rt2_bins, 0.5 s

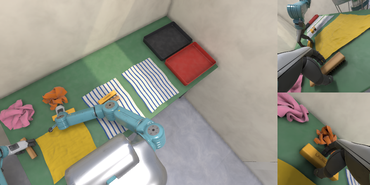R 558 72 822, 5 -1 -100, 98 -19 5, 55, tips 15 12 124, 21 82 125, 4 82 125. L 487 343 829, 0 0 -100, -5 100 0, 50, tips 15 -14 124, 21 -79 125, 4 -79 125. Base. Camera 95 -42 1939, 23 -34 -91, -62 -77 13

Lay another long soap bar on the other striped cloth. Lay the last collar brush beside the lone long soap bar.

0 128 128 128 128 128 128 148 128 134 128 128 121 128 128 121 128 128 128 128 128 128 128 163 128 122 128 128 134 128 128 135 128 128 128 128
